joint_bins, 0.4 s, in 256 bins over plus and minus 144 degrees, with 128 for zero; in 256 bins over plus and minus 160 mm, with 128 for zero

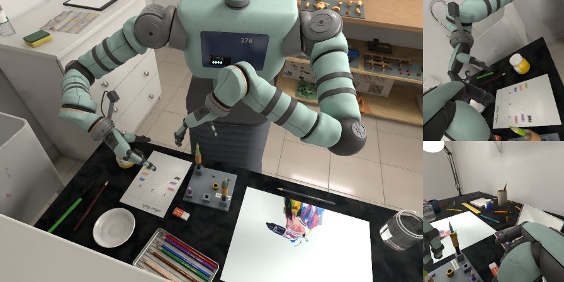R joints 17 61 -3 122 119 -68 43, 415 -193 923, -30 71 -64, 92 39 0, 61, tips 13 -11 103, 13 89 104, 5 36 62. L joints 74 27 -54 125 87 -99 64, 351 -78 930, 0 0 -100, -37 93 0, 81, tips 13 10 103, 19 -86 105, 5 -89 105. Torso joints 190. Base. Camera 815 15 1457, -65 -8 -75, -12 99 0

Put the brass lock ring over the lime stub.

128 128 128 128 128 128 128 193 128 128 128 128 128 128 128 128 128 123 130 128 127 126 131 120 192 128 115 129 129 138 129 128 138 128 128 128 128 128
